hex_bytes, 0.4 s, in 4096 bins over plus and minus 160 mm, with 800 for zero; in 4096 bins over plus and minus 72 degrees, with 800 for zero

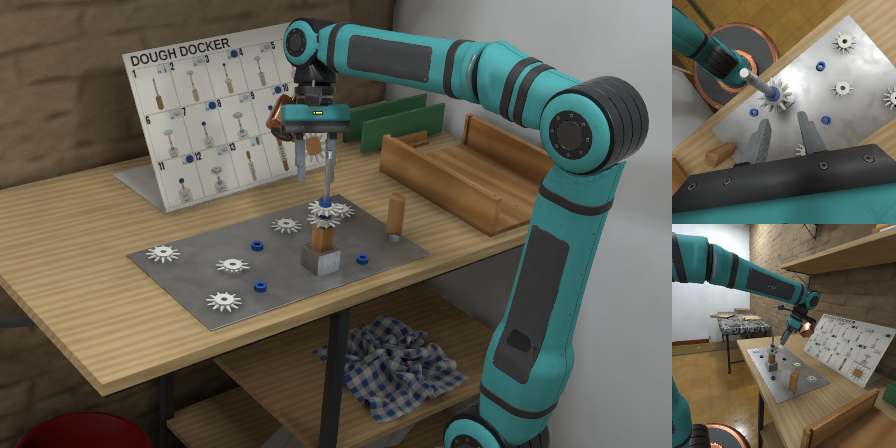R 34 842 1721, 8 91 -40, -98 0 -20, 38. Camera 1820, 4 48 88, 100 -8 0

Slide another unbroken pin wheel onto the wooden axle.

4C98CF91174B800994575
